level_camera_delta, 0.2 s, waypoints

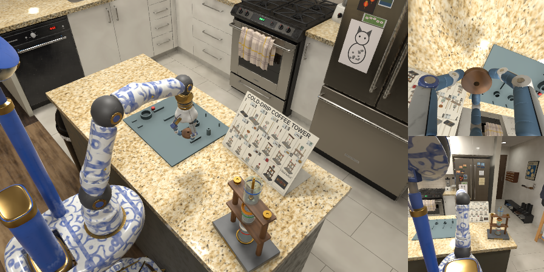R -70 925 1018, 4 100 6, -51 -3 86, 53, tips 0 -33 146, 30 17 146, -30 18 146. Base. Camera 1163, 0 68 73, 100 0 0

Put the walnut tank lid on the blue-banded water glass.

R531473445499511500486t500510497i486493495m514492495 B500500500
